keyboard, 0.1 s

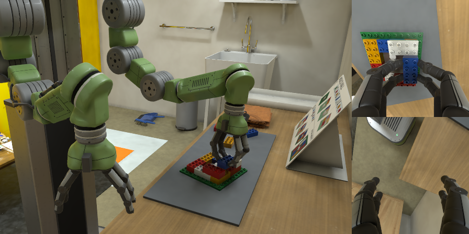R -161 406 563, 0 100 0, 100 0 2, 126, tips 18 -74 147, 18 74 147, -18 74 147, -18 -74 147. L 172 460 875, -5 100 -6, 73 0 -69, 25, tips 18 20 146, 18 -21 146, -18 -20 146, -18 21 146. Base. Camera 1333, 1 35 94, 100 -2 0

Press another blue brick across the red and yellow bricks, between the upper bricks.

L> f4 s1 i1 l2 x15
